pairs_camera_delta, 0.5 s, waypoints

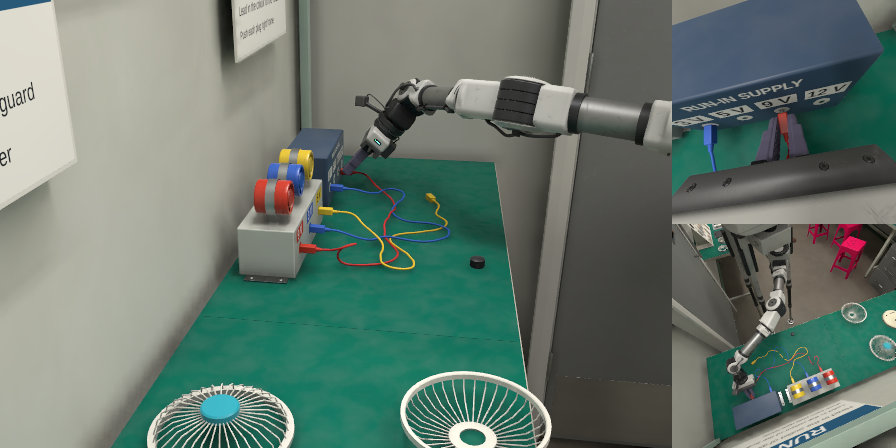R 30 -128 1633, -65 66 38, 15 -37 92, 12. Base. Camera 1365, 0 -92 -39

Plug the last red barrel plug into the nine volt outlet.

position x=-24 y=-2 z=+4 rotation rx=+0.3 ry=+0.0 rz=+0.5 grip=-12 | base forward=+0 left=+0 turn_left=+0.0
